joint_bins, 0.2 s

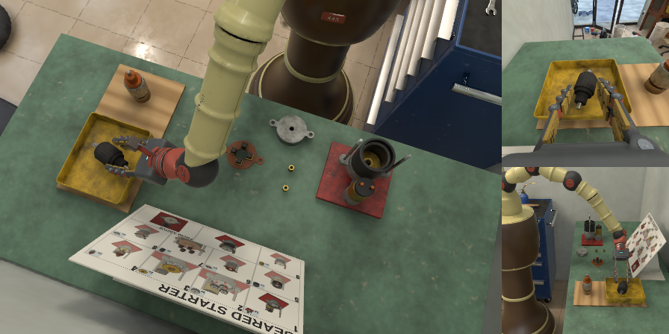R joints 17 60 37 44 -75 56 -46, 682 -436 914, -8 -82 -57, -100 10 -1, 52. Torso joints 405. Base. Camera 871 -75 1741, -27 -5 -96, -23 97 1

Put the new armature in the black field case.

125 115 131 137 131 130 127 88 128 128 128 128
